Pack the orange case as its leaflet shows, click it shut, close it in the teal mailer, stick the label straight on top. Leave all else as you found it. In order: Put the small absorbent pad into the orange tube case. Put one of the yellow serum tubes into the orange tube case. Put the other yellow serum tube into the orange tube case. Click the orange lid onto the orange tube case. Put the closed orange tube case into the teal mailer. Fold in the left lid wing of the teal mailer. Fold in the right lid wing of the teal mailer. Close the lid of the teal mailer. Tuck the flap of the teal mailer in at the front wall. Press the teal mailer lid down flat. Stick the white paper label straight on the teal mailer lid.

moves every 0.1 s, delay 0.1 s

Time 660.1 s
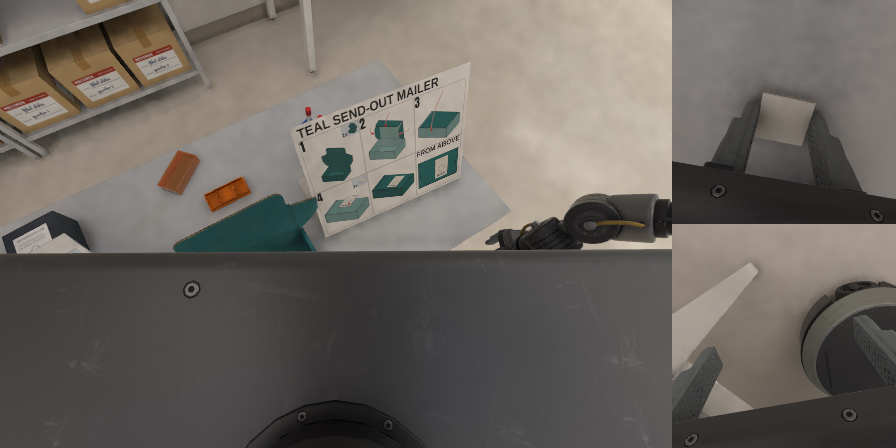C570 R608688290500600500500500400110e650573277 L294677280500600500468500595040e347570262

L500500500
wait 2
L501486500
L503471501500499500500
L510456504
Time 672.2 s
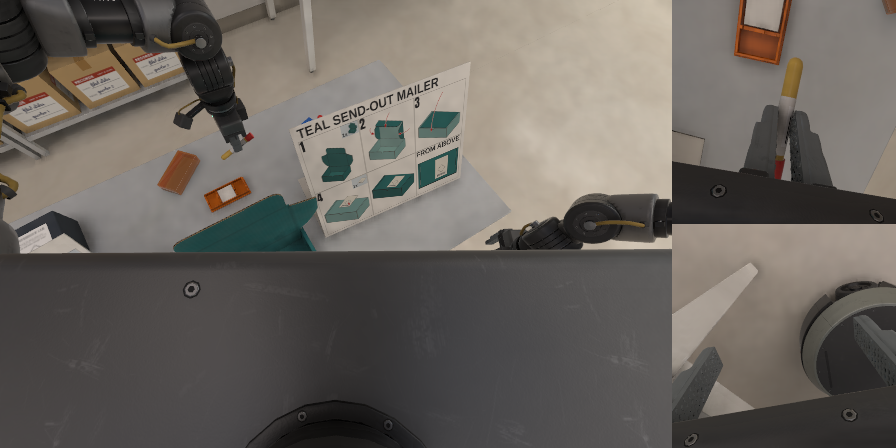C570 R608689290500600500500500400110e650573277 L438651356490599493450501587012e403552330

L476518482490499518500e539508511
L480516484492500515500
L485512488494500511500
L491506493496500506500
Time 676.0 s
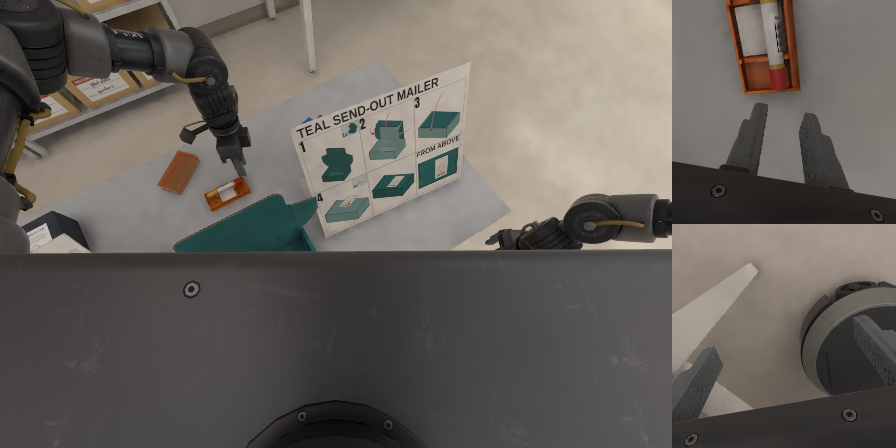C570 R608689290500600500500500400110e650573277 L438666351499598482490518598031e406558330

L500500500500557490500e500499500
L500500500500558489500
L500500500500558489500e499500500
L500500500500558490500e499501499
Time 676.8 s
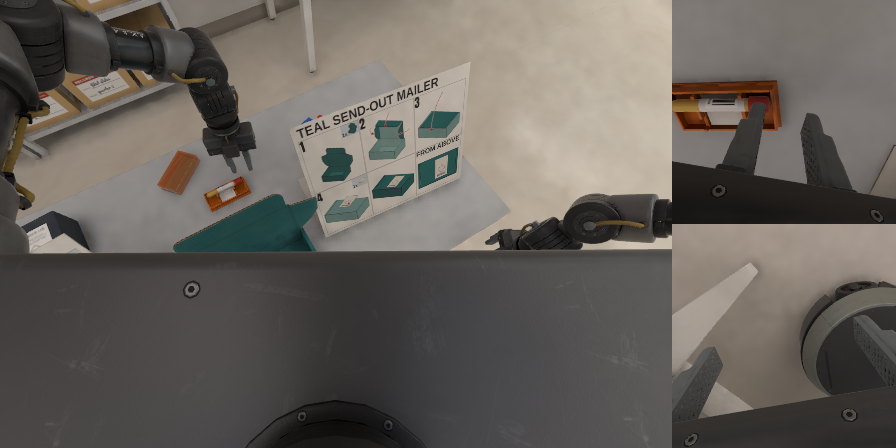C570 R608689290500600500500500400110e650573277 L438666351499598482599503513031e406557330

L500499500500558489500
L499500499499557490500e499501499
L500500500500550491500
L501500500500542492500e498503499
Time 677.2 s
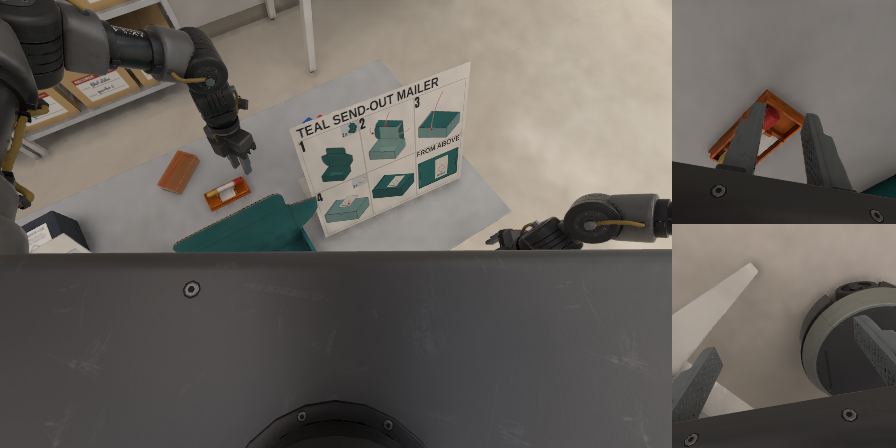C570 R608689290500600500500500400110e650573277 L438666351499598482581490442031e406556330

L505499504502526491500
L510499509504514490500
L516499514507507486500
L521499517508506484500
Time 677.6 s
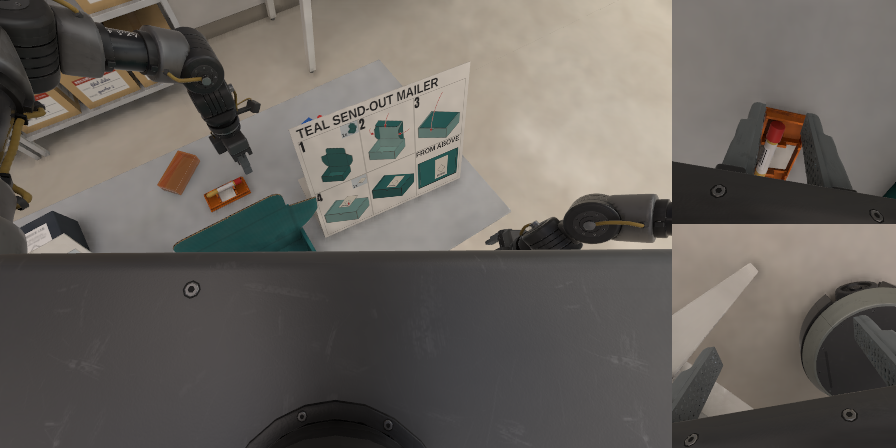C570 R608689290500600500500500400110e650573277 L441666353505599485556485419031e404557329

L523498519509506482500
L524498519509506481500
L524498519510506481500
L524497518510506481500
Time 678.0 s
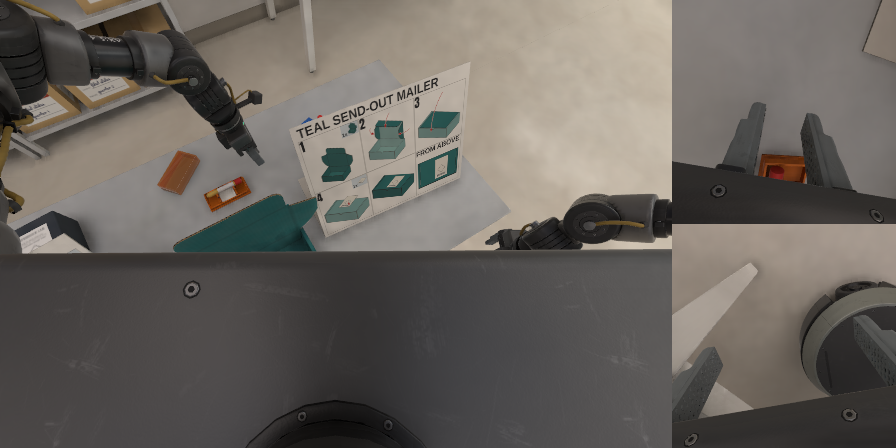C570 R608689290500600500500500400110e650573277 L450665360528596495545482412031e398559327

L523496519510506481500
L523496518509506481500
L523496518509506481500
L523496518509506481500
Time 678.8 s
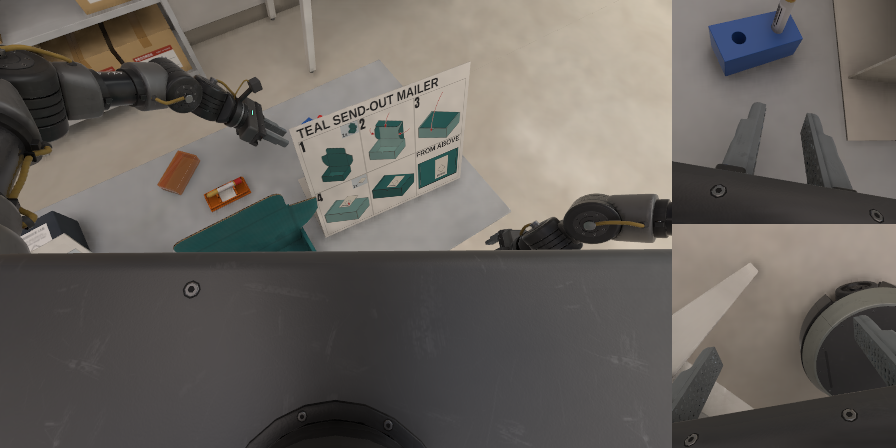C570 R608689290500600500500500400110e650573277 L468662374570571507522488403031e395573322

L522495517510506481500
L521495516509506482500
L518496513507505485500
L514496510506504488500
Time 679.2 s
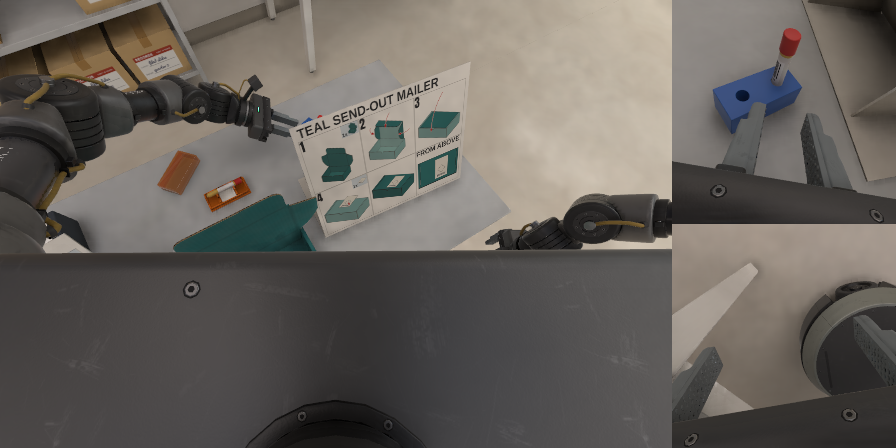C570 R608689290500600500500500400110e650573277 L476660380586551508512496401031e401583321

L508498505
hold
hold
hold
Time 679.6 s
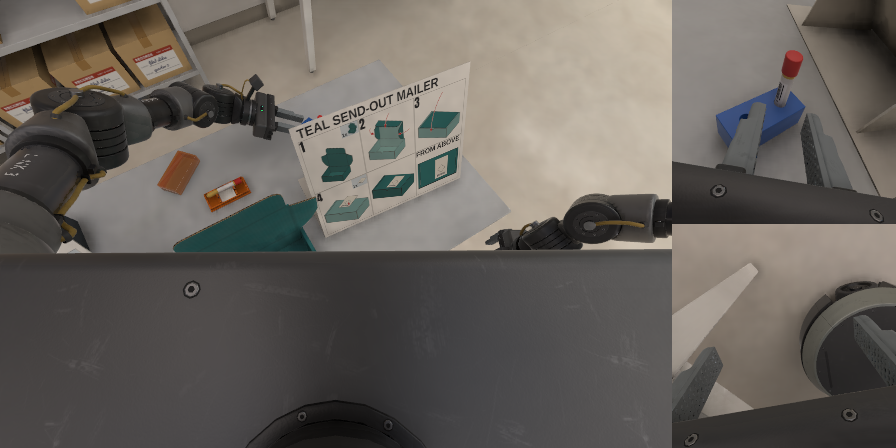C570 R608689290500600500500500400110e650573277 L479660382590544508509500400031e406588321

L509504501500500500495
L518509502
L525512502
L523512502500500500500
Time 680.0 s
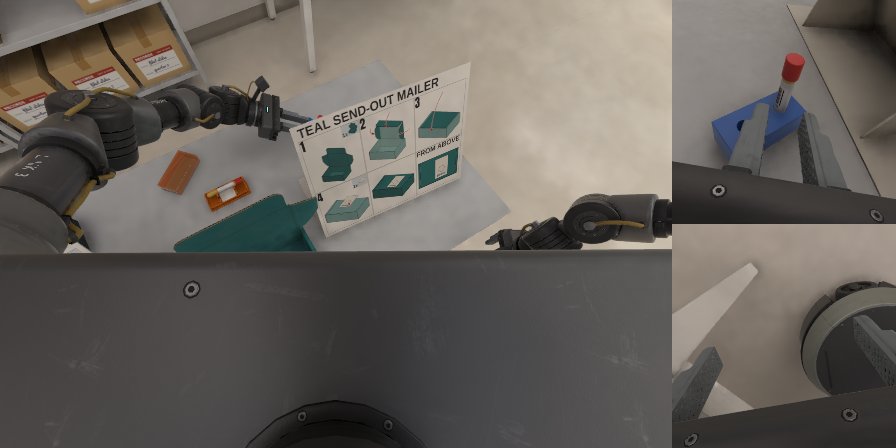C570 R608689290500600500500500400110e650573277 L483662382590544508509500400026e410589321

L521510502
L517508502
L511505501
hold
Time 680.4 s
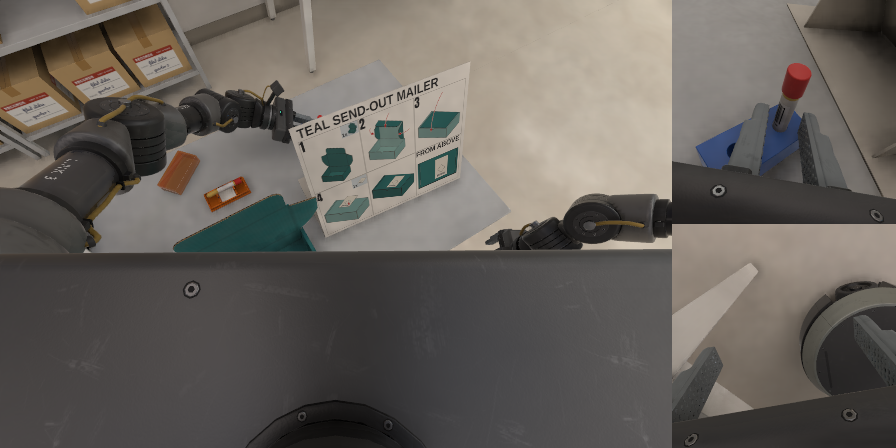C570 R608689290500600500500500400110e650573277 L490665383590544507508500400026e419593321

hold
L499500500500500500494
hold
L500500500
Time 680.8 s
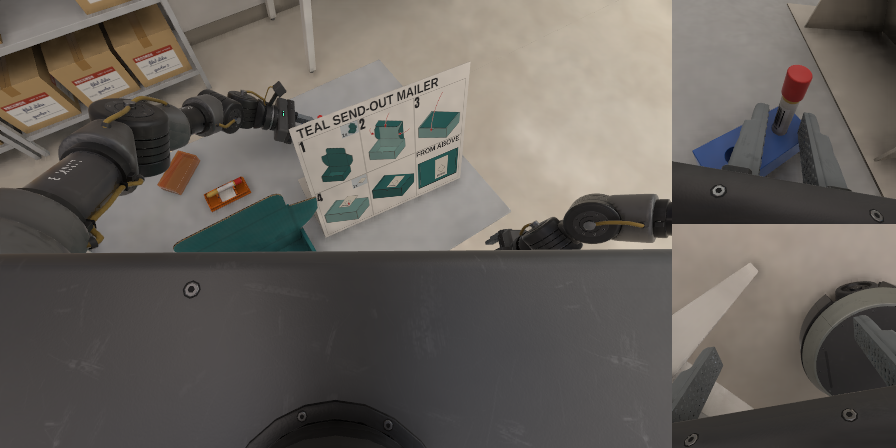C570 R608689290500600500500500400110e650573277 L491666383590544507508500400023e421594321

L500500500500500500494
hold
L500500500500500500495
hold
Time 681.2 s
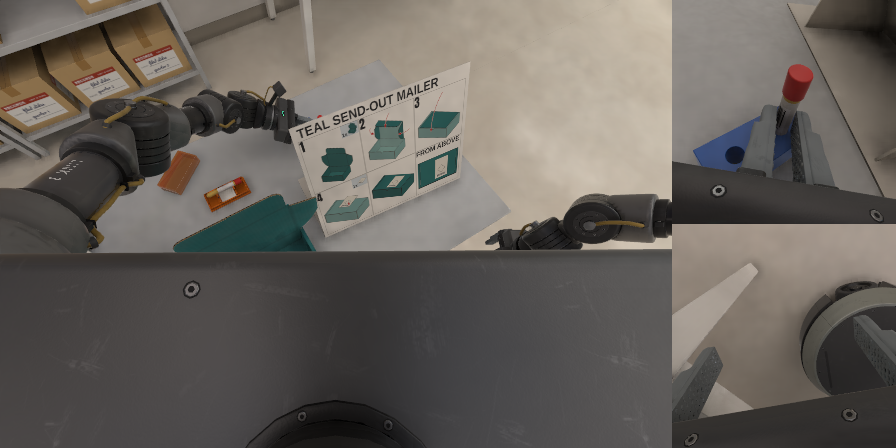C570 R608689290500600500500500400110e650573277 L491666383590544507508500400012e421594321

hold
hold
L500500500500500500496
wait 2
L500488500
L500475500
L498464500500500501500
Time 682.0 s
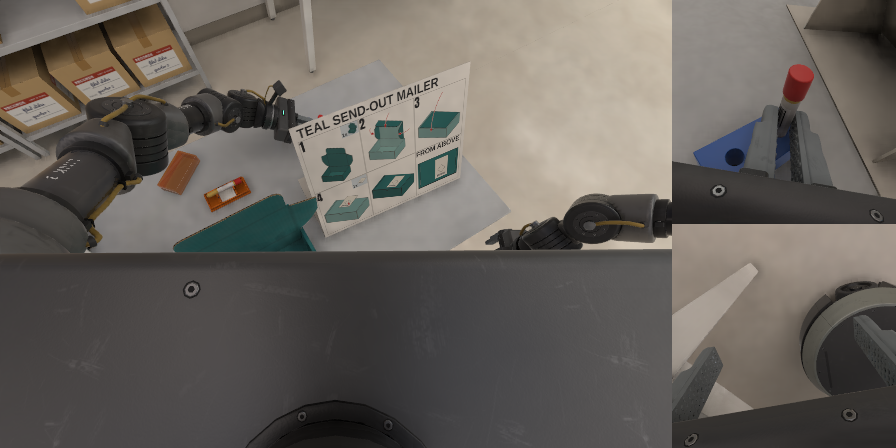C570 R608689290500600500500500400110e650573277 L491663383590544508509500400012e420593321

L496465496499500502500
L489477492497499508500
L483492486495497514500
L477503482494496518500
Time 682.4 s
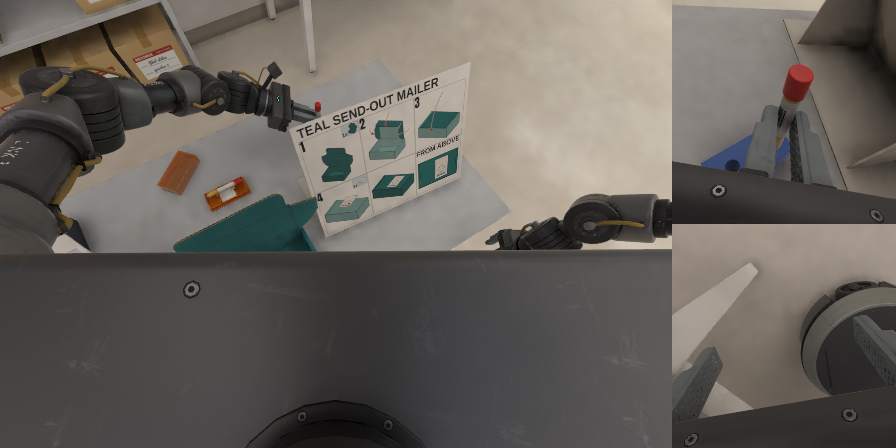C570 R608689290500600500500500400110e650573277 L489653382586550508510498401012e408582324

L476506480494496519500
L475506481494496520500
L475506481494496520500
L474505481493496520500
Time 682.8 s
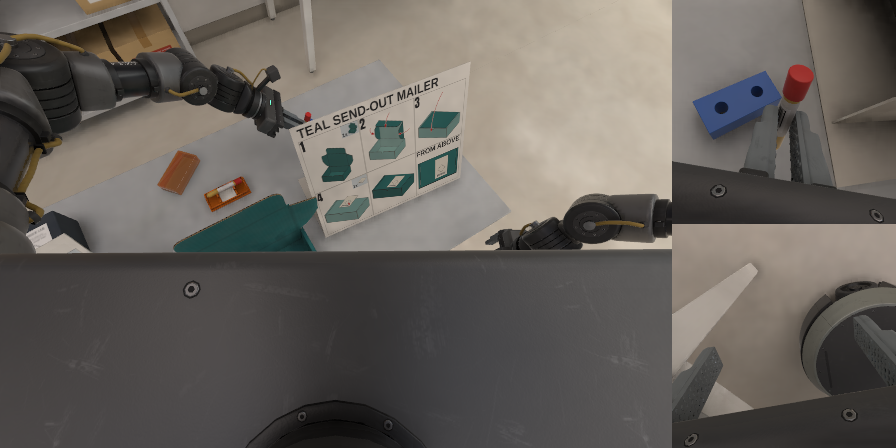C570 R608689290500600500500500400110e650573277 L480655374571570508517494402012e400571325

L475505480493496520500
L475504481493496520500
L475505480494496520500
L474505480493496520500
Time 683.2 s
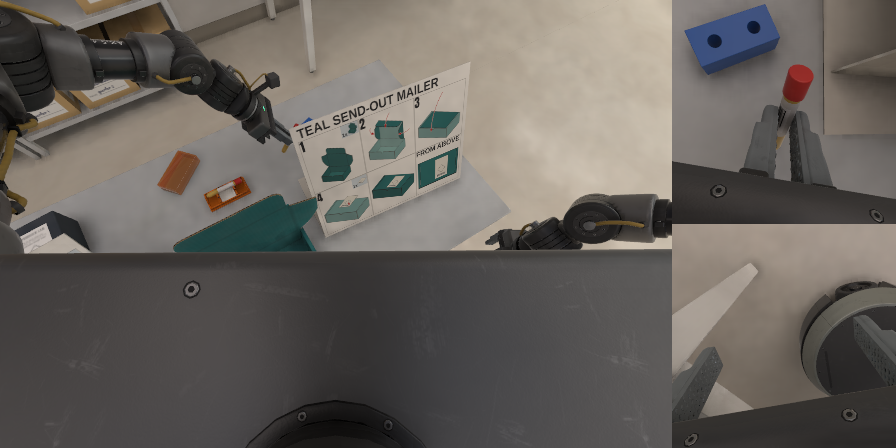C570 R608689290500600500500500400110e650573277 L470657367550587505525491404012e398562326

L474504480493496520500
L474503480493495520500
L474503479494495520500
L474503479494496520500
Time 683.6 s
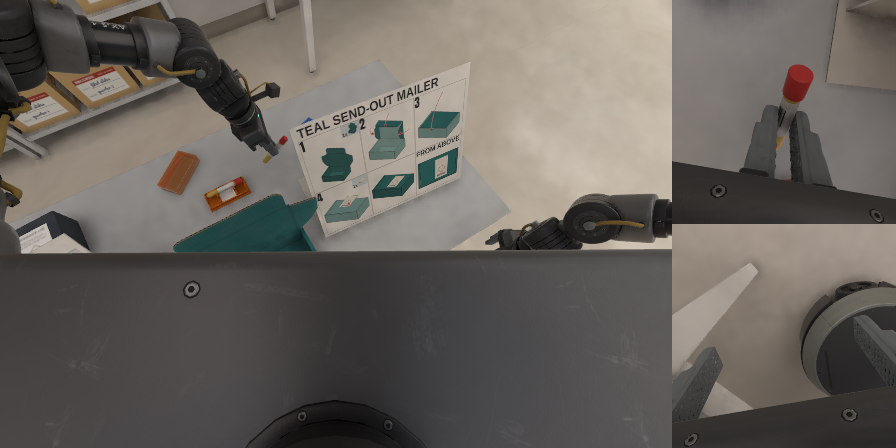C570 R608689290500600500500500400110e650573277 L460658359526597499533490406012e401555328

L474503479493496520500
L474503480493496520500
L474503479493495520500
L475502480493496520500
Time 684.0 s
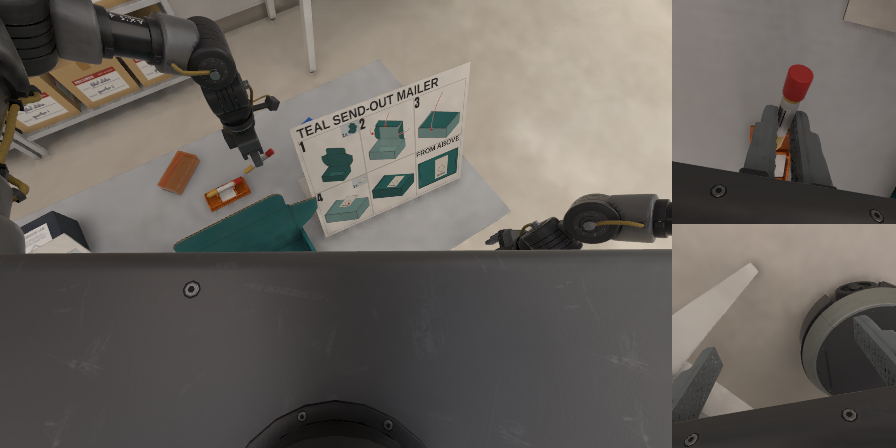C570 R608689290500600500500500400110e650573277 L449659351500600492541492409012e407552331

L475501479493495520500
L474501479493496520500
L475501479494496520500
L480500483495497517500
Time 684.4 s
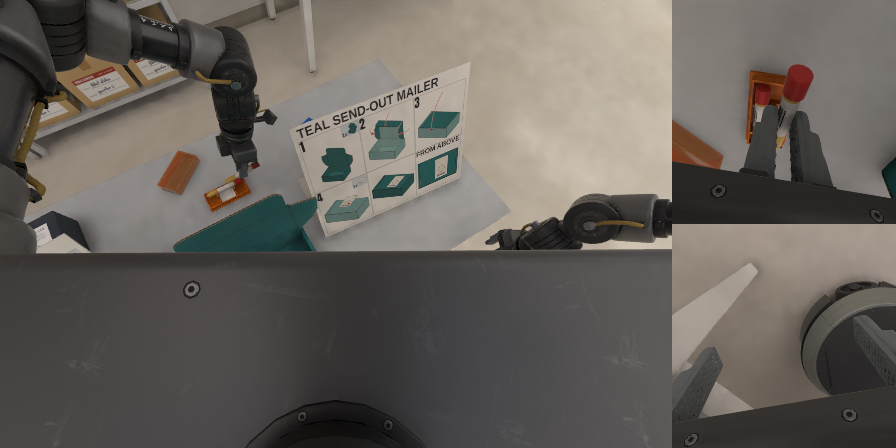C570 R608689290500600500500500400110e650573277 L439660343476595483547496412012e416552333

L486500487496497512500
L491500492497498507500
hold
hold
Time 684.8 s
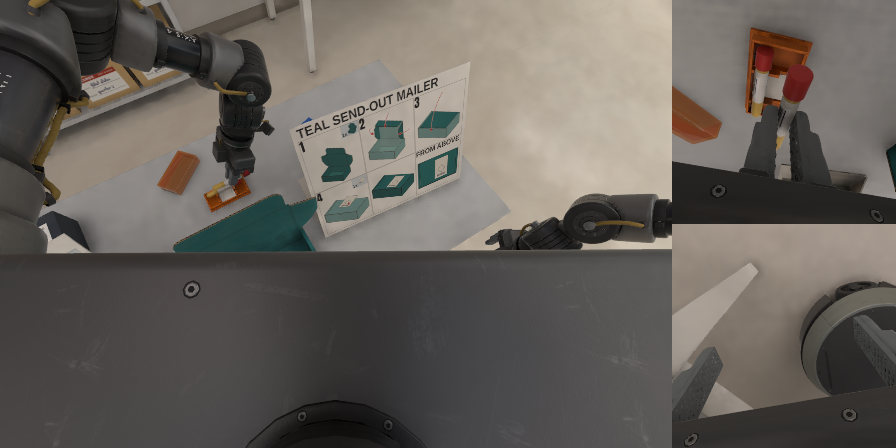C570 R608689290500600500500500400110e650573277 L434660339462590477551499414012e422554334

hold
L495508497
L488515494
L483522491
L484522492
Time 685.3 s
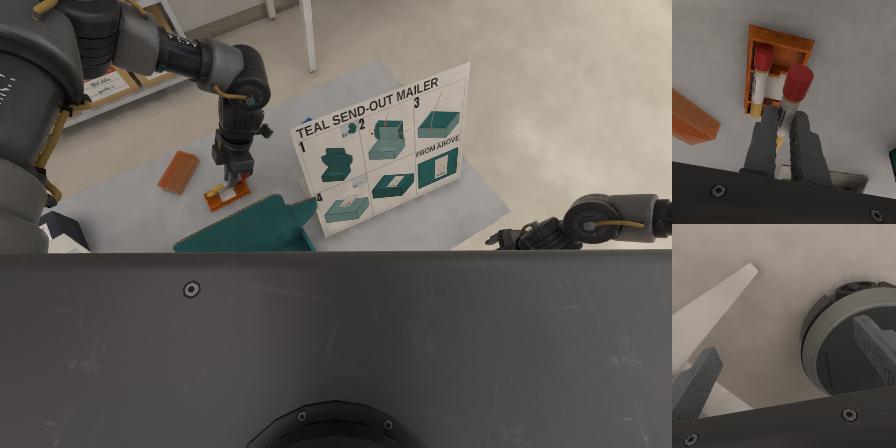C570 R608689290500600500500500400110e650573277 L432662338462590477551499414012e421556334

L489521494
L495516497
L498514498
L500512500501500500510
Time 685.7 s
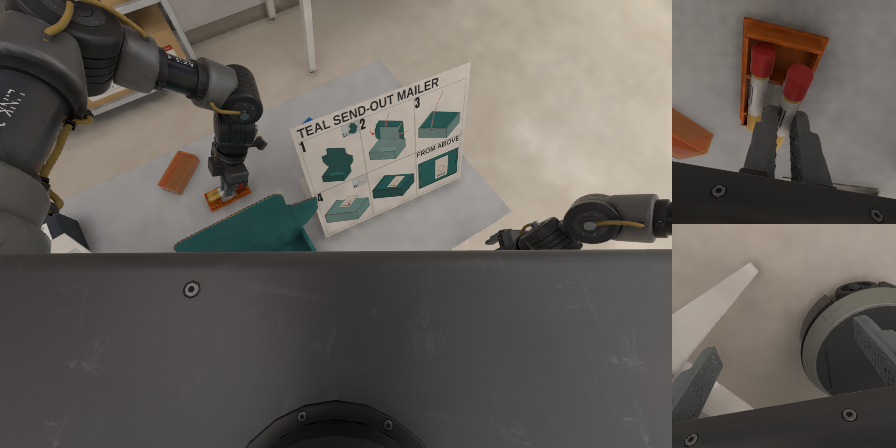C570 R608689290500600500500500400110e650573277 L428670336462590477551499414012e419562333

L500509499500500500505
hold
hold
hold
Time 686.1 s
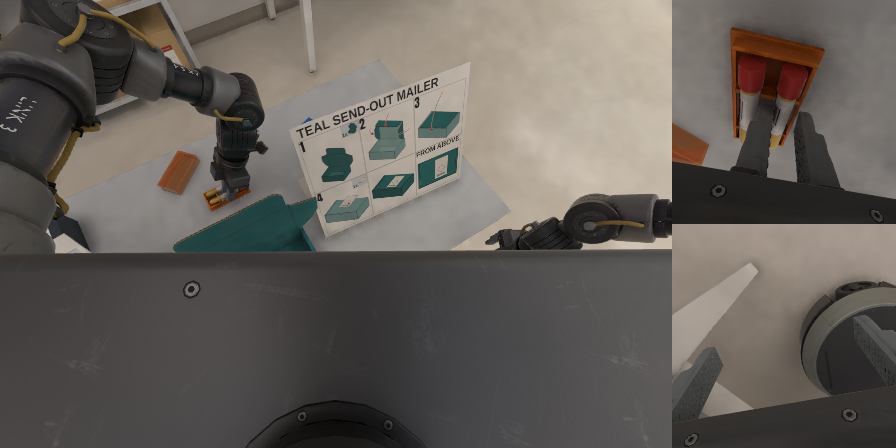C570 R608689290500600500500500400110e650573277 L428674335462590477551499414019e420565332

hold
hold
L499488501
L498478502501499499505
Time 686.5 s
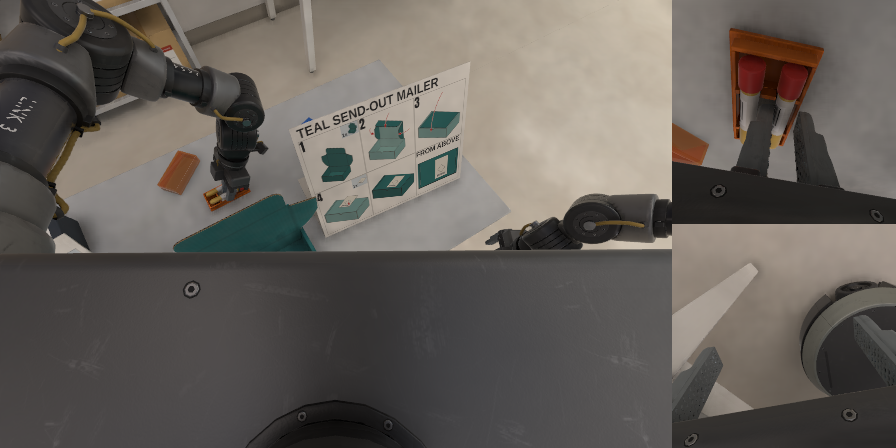C570 R608689290500600500500500400110e650573277 L427674335462590477551499414019e420565332

L490475505503495498500
L481482508505489496514
L473489512507485494500
L470493514508483493511
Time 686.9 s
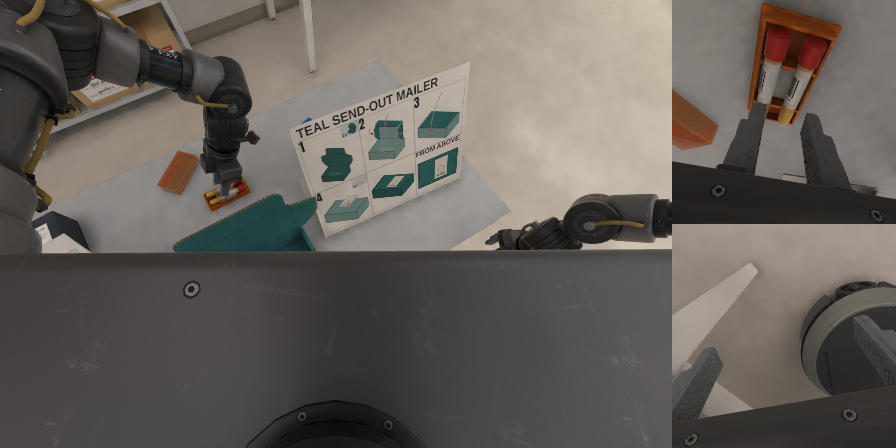C570 R608689290500600500500500400110e650573277 L424666337466591478556501417035e412558332

L469495514509483493500
L470494515509483493512
L470493515509483493500e454499477
L470494515509483494511e457502475
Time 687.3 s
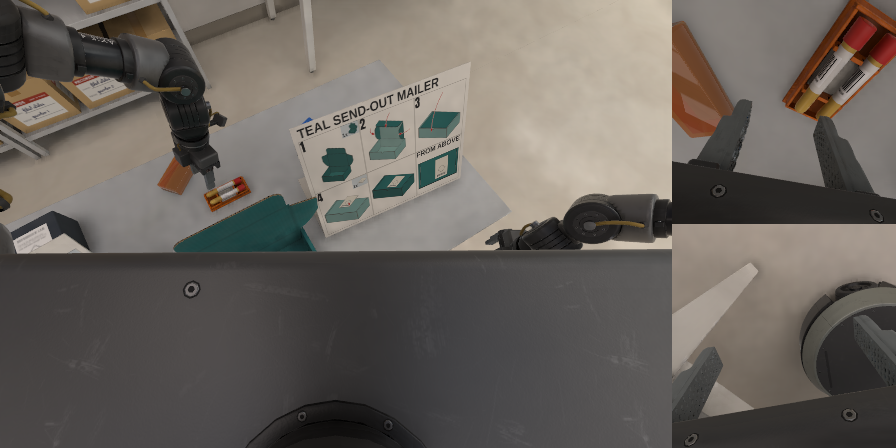C570 R608689290500600500500500400110e650573277 L413663343479596482573503432058e395554326

L469495515509483493500
L469494516509483493511
L469494515508483493500
L471493515508483494506
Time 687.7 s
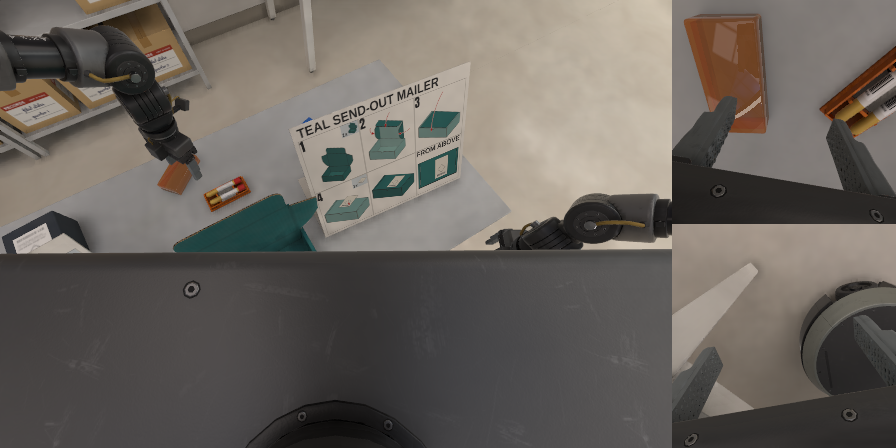C570 R608688290500600500500500400110e650573277 L401661348491599490587503451080e380554317

L476494512507486495500
L482496510506490496500
L490498505503495498500
L496499502501498499500
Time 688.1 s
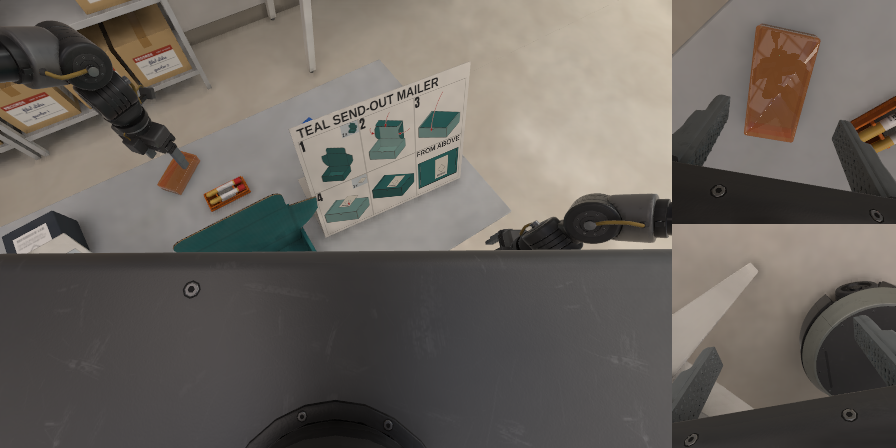C570 R608688290500600500500500400110e650573277 L392659354499600499595500468086e371553310

hold
L500500500
hold
hold
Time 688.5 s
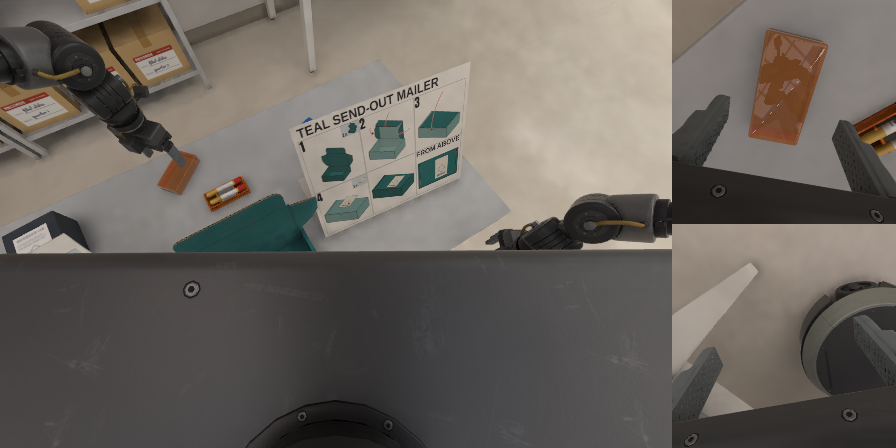C570 R608689290500600500500500400110e650573277 L391658354500600499595500470086e370553309

hold
hold
hold
L500513499500500500490
L500525499
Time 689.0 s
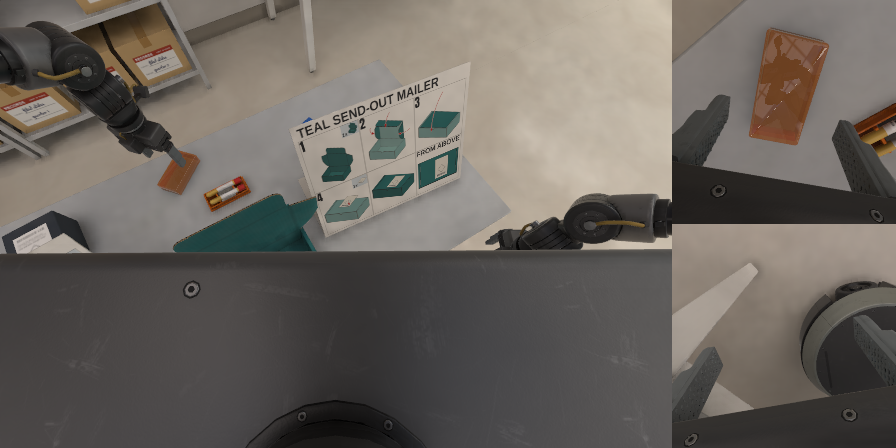C570 R608689290500600500500500400110e650573277 L391659354500600499595500470086e370553309

L500534499
L500533501
L501530500
L501525500
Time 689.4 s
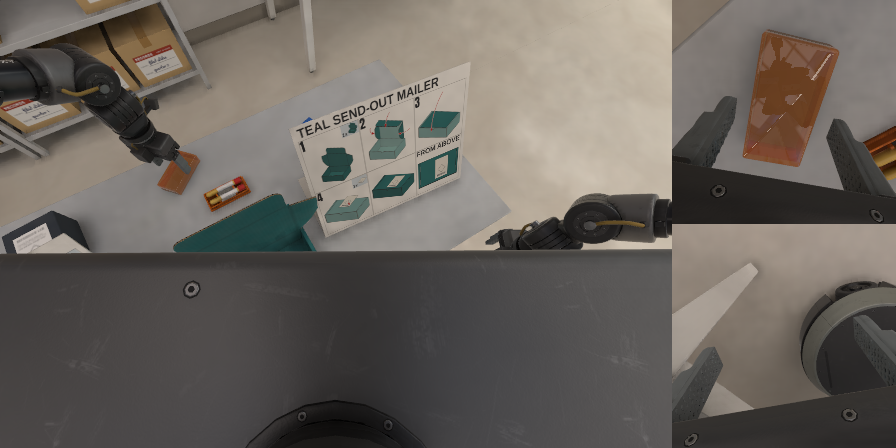C570 R608688290500600500500500400110e650573277 L391669354500600499595499470076e373560310

L500515500
hold
L500501500
L500500499500500500460
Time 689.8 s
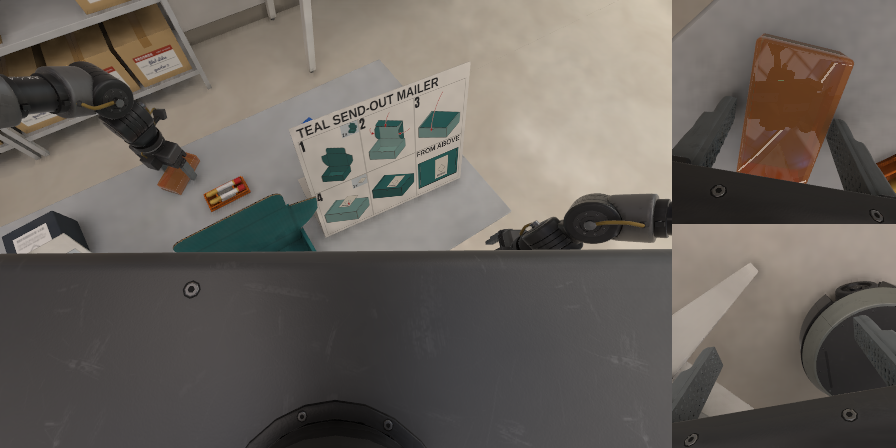C570 R608689290500600500500500400110e650573277 L391676354500600499595500470076e375565311

L500500499500500500460
L500499500500500500460
L500500500500500500460
L500500500500500500460
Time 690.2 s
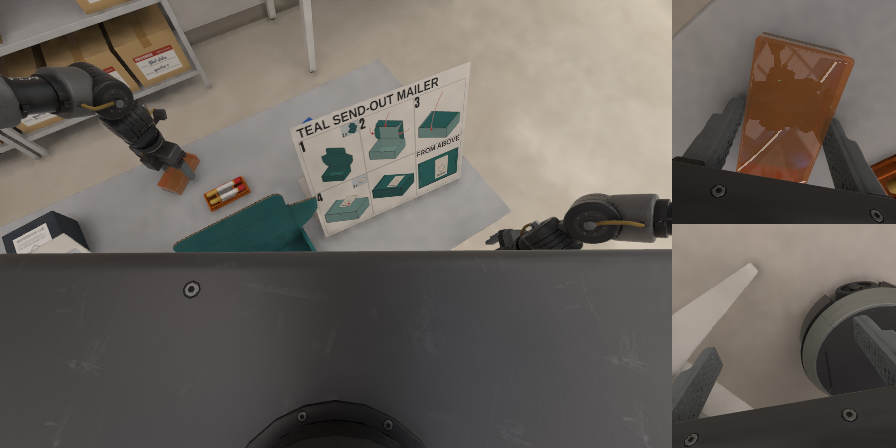C570 R608689290500600500500500400110e650573277 L391676354500600499595500470059e375565311

L500500500500500500490
L500500500500500500490
L500500500500500500490
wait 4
L502488501
L506477503500502500500
L519473510500508500500
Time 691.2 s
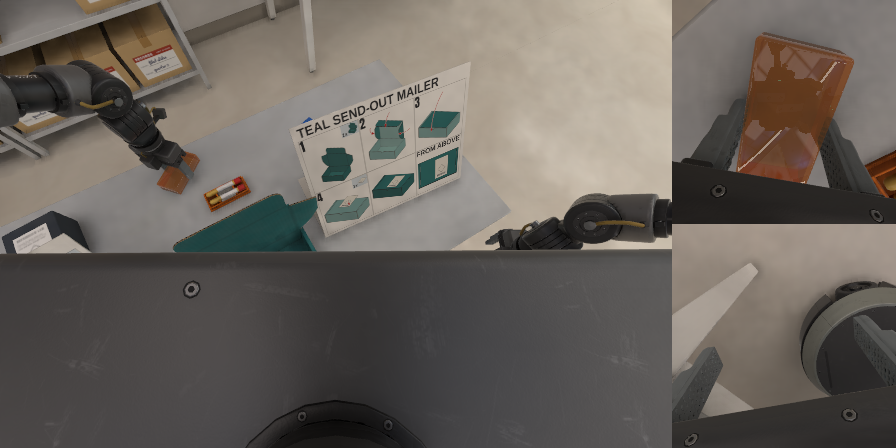C570 R608689290500600500500500400110e650573277 L391674354500600499595500470058e375565311

L534479516500515500500
L546486521500519500500
L548490523500519500500
L548492522500519500500e538493527
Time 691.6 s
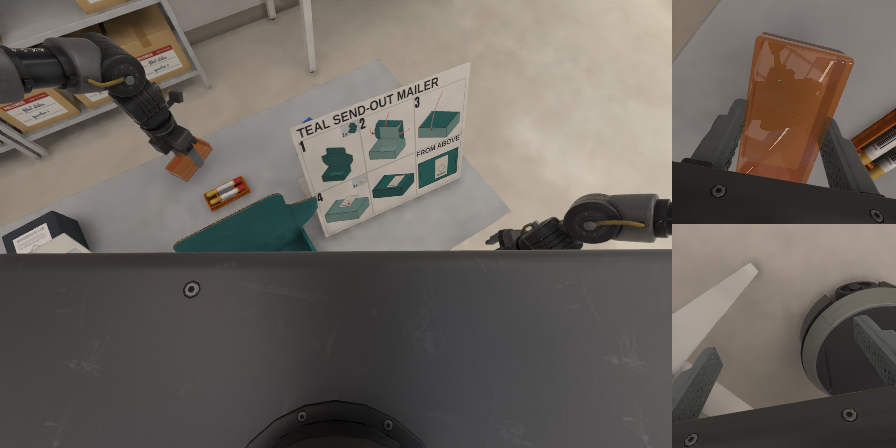C570 R608689290500600500500500400110e650573277 L404666360500600500588500452058e380560316

L544492521500519500500e537493523
L537493517500516500500
L528494513500512500500
L516497507
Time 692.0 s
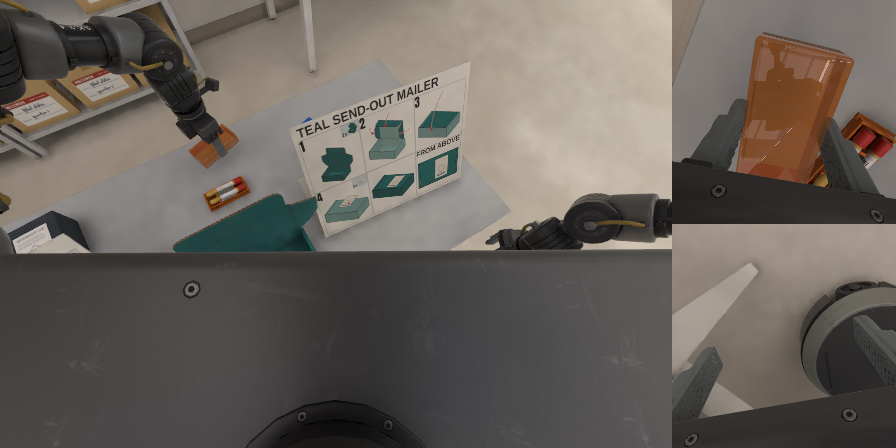C570 R608688290500600500500500400110e650573277 L420664367500600499574499433058e393557325

hold
hold
hold
L500500500500501500500
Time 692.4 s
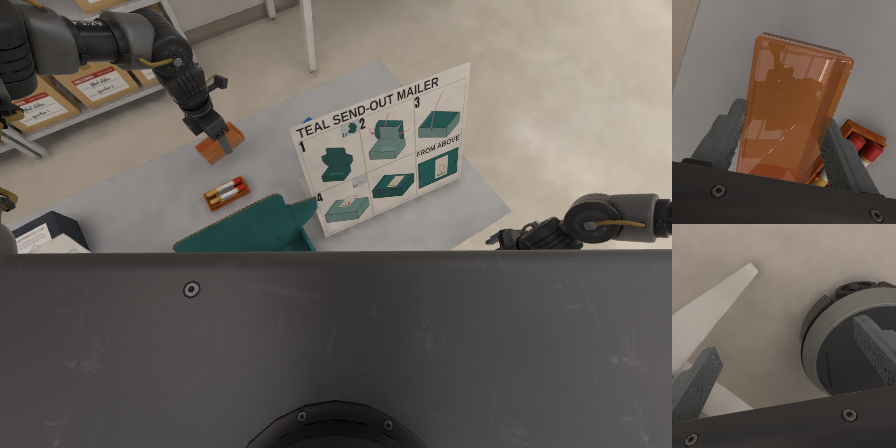C570 R608688290500600500500500400110e650573277 L423663369500600499572500431058e397557327

hold
hold
hold
B496500504
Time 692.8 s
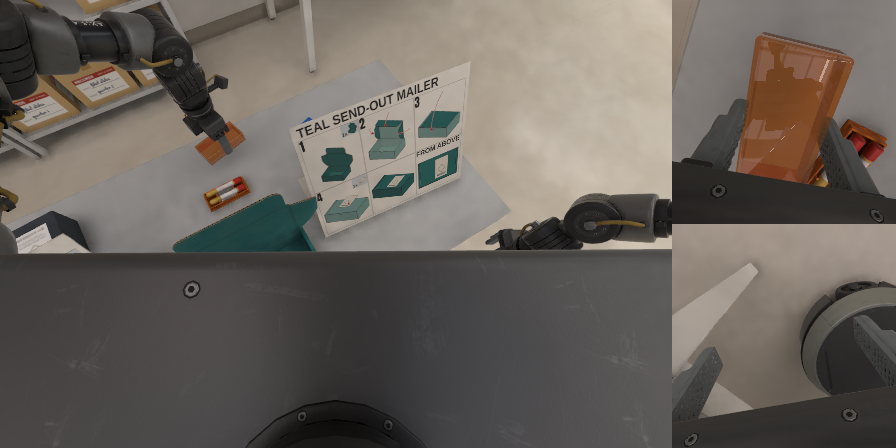C570 R608688290500600500500500400110e650573277 L423663369500600499571500430058e397557326

B484500515
B468499528
R498498498 L497498496 B454499536
L497496494 B446499539
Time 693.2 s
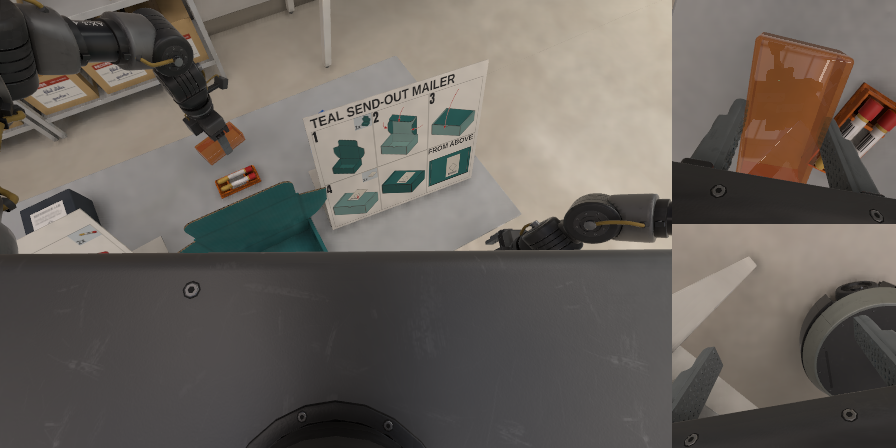C570 R607689289500600499500499400110e650573274 L422664368500600499571499430058e399557328

B445499541
B452500538
B464500528
B481501514
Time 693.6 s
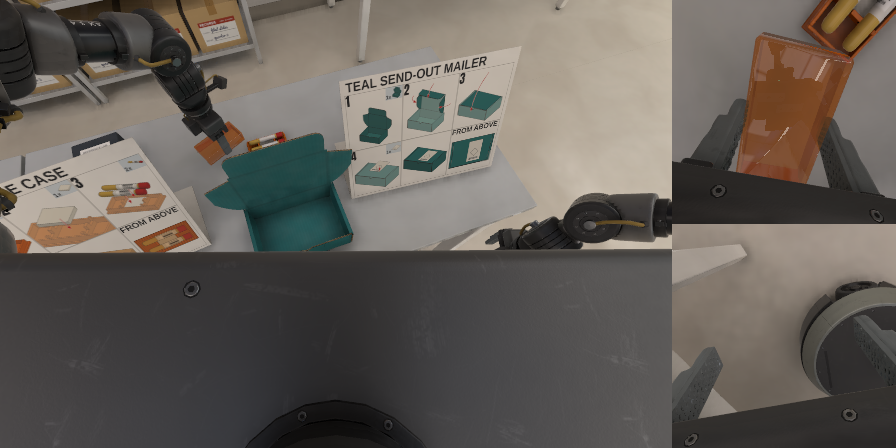C570 R608688291500600501500501400110e651573279 L422663369500600500571500430058e398557331

R501501502 L501502503
hold
L502501502
hold
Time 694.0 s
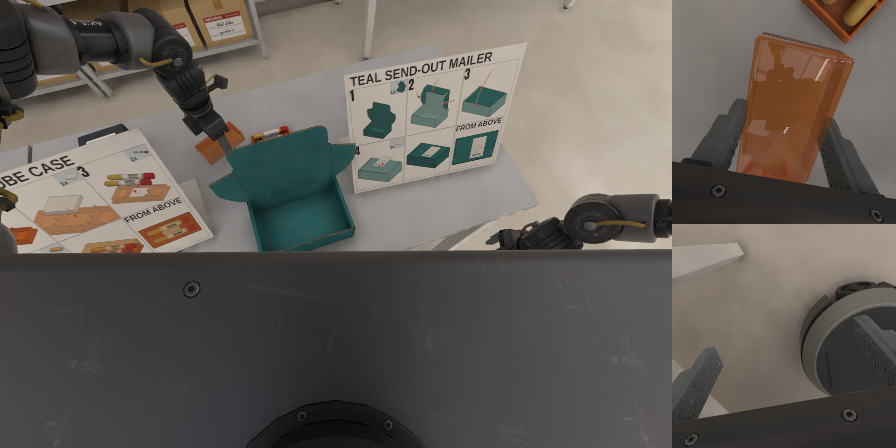C570 R608689290500600500500500400110e650573276 L422663368500600499571500430058e397557326

hold
hold
hold
hold
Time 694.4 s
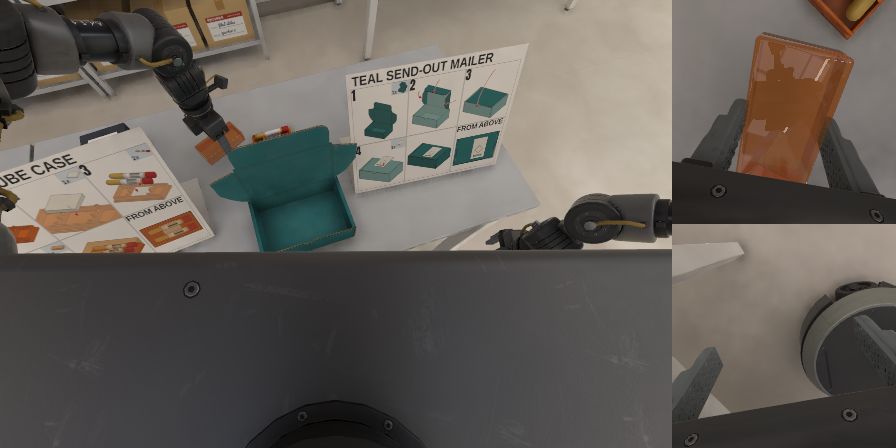C570 R608688290500600500500500400110e650573277 L423663369500600500571500430058e397557327

hold
hold
L510498496500504500500 B500500500
L523496494500508500500
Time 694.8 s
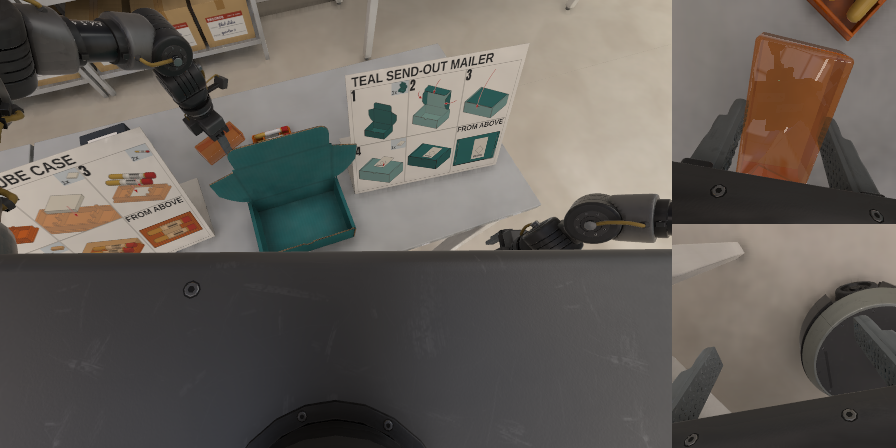C570 R608688290500600500500500400110e650573277 L423663369500600499571500430058e397557327

L539494491500512500500
L547492489500515500500
L552492486500517500500
L553492486500517500500
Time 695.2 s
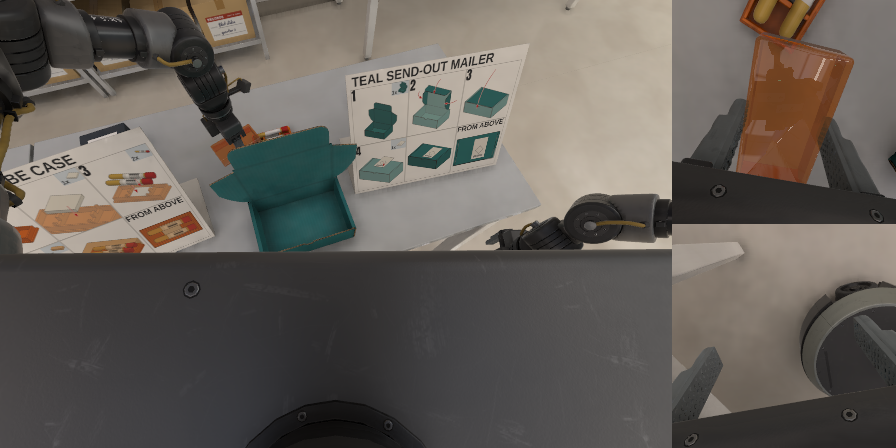C570 R608688290500600500500500400110e650573276 L437661365500600500559500419058e402556329

L552492486500517499500
L550492488500516499500
L542494489500514500500
L531496492500510500500
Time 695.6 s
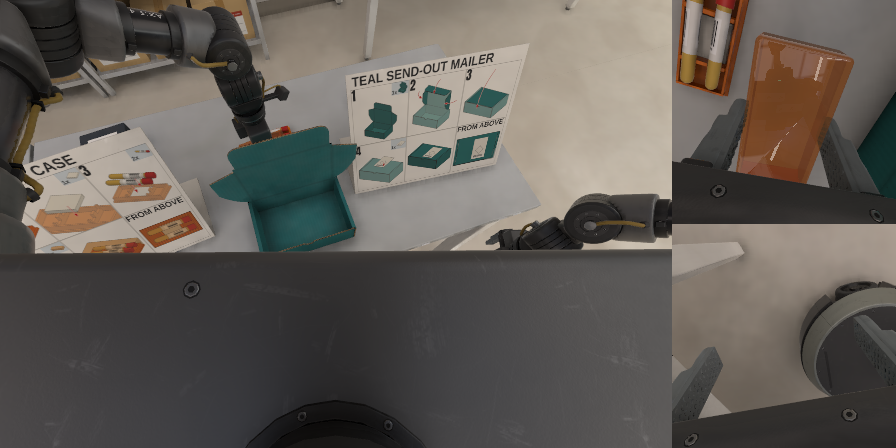C570 R608688290500600500500500400110e650573277 L457658360500600500539500408058e413554332

L517497495
hold
hold
hold
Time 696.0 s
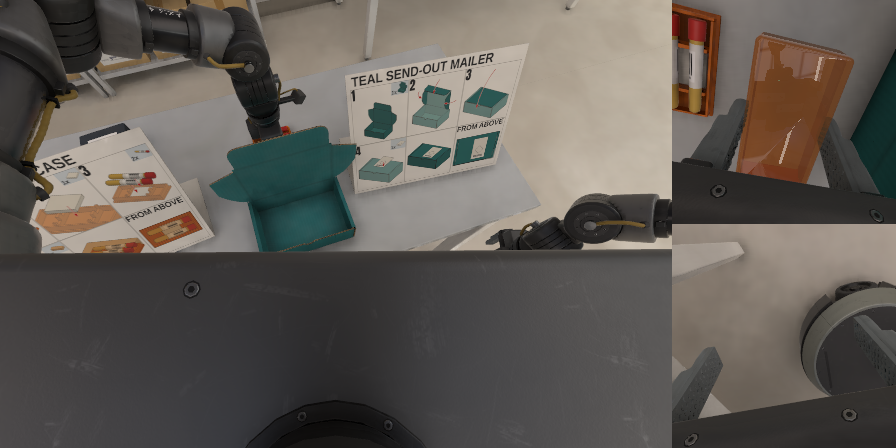C570 R608688290500600500500500400110e650573277 L463657358500600500533500406058e419553334

hold
hold
hold
L500500501
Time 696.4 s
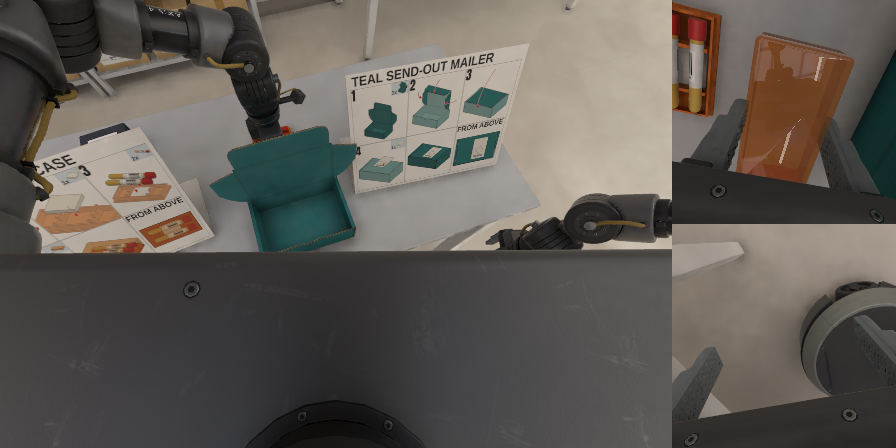C570 R608688290500600500500500400110e650573277 L463657358500600500533500406058e418553334

hold
hold
L501499500
hold
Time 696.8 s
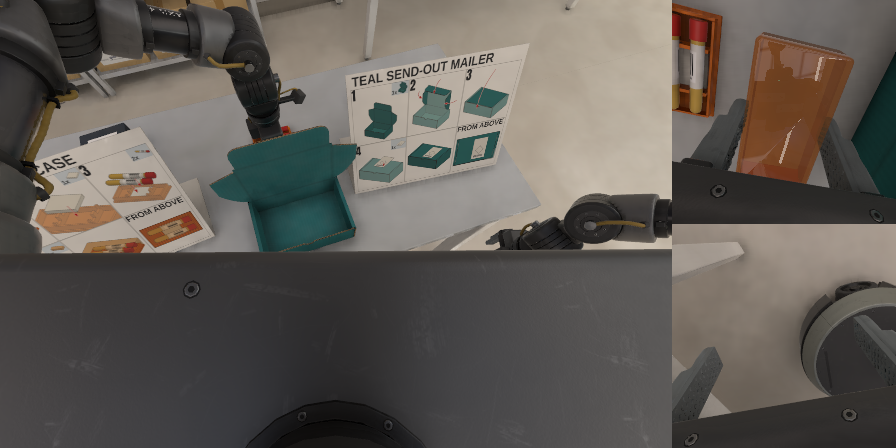C570 R608688290500600500500500400110e650573277 L463657359500600500533500406058e419553334

hold
L496503510502501502500
L492508523504501504500
L487513538506500506500
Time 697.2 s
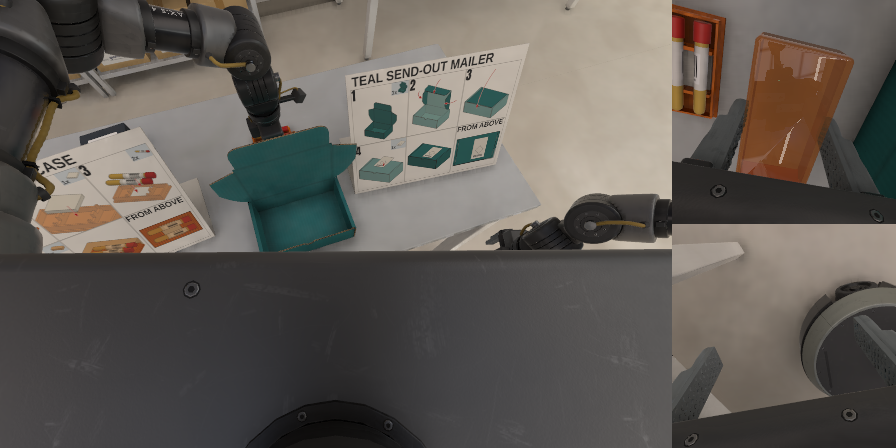C570 R608688290500600500500500400110e650573277 L463658361499600501533501406058e420553334

L485515545508499507500
L485515546508500507500
L486515541508500507500
L491516528
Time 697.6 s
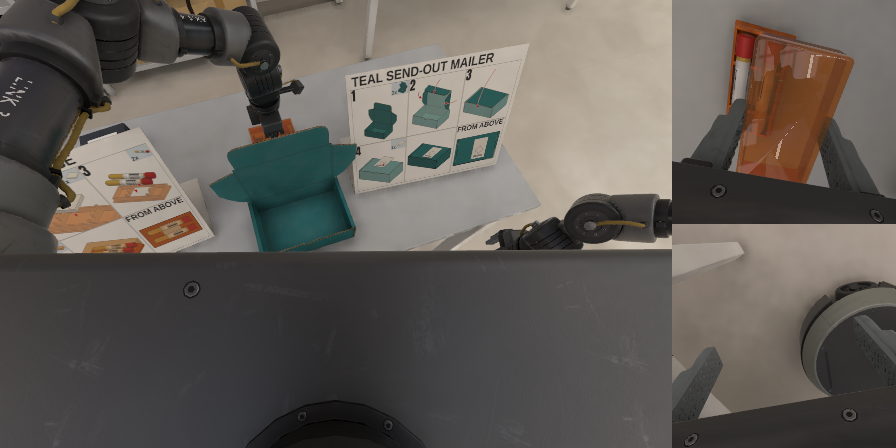C570 R608688290500600500500500400110e650573276 L457663377491599510532512406058e428558334

L495519514503500503500
L498518504
L499514500
L498507501501500500500e498509498
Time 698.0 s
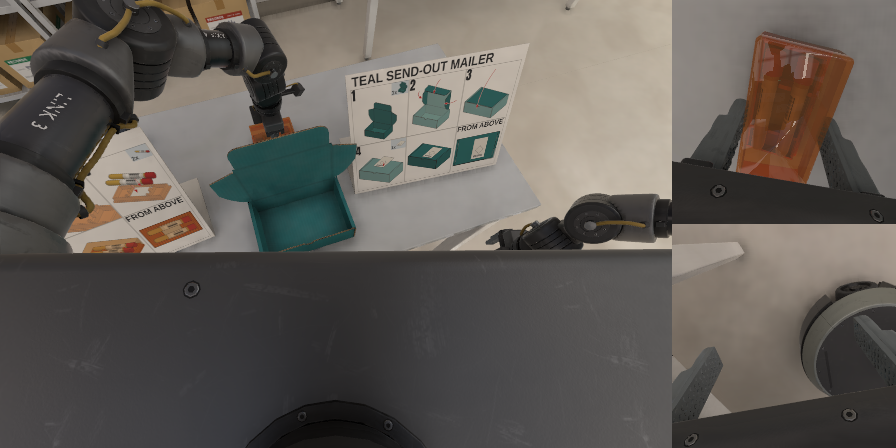C570 R608688290500600500500500400110e650573277 L455670383487598513532517407058e435564334

L496503501
L495501502498500499500
L495501503495499498500
L496501503493499498500
